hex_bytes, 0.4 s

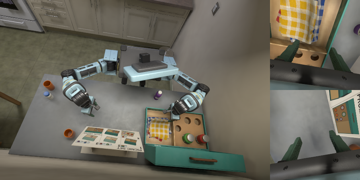R -165 927 269, 24 97 -3, -16 1 -99, 72. L 391 937 253, 1 100 1, 9 -1 100, 78. Base. Camera 1111, 12 90 43, 99 -13 0

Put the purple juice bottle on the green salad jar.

80080080080080080058487485D7F58048097EF49A800800800
